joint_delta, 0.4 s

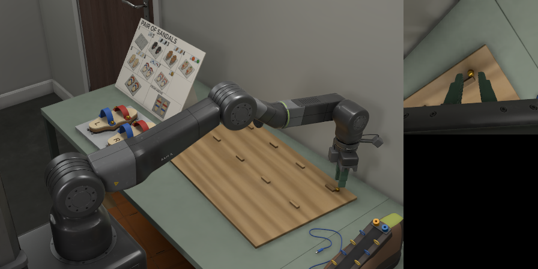R joints 11 83 15 0 82 25, 808 -205 53, 0 0 -100, -58 -82 0, 25. Torso joints 496. Base. Camera -298 -968 1071, 50 66 -55, 79 -61 -1

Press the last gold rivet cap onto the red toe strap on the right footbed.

R499516508498474501475 B500500500
